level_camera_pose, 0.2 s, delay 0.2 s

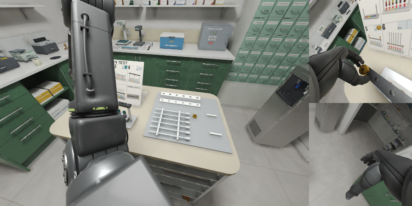R 495 285 -142, 0 100 0, 99 0 13, 81, tips 13 -10 103, 18 89 104, 3 90 105, -11 90 102, -24 88 86. L -379 381 517, 0 100 0, 76 0 -65, 32, tips 13 -17 105, 20 -62 105, 5 -62 105, -8 -34 55, -18 -33 50. Base. Head 54 41. Camera 1402, 0 65 76, 100 0 0
R624571215500600500599500513081t500500500i500500500m500500500r500500500l500500500 L405595379500600500576500435032t500500500i500500500m500500500r500500500l500500500 B500500500 E500500

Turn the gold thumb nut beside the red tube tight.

L405596379500600500576500435018t500493500i500507500m500507500l499500499
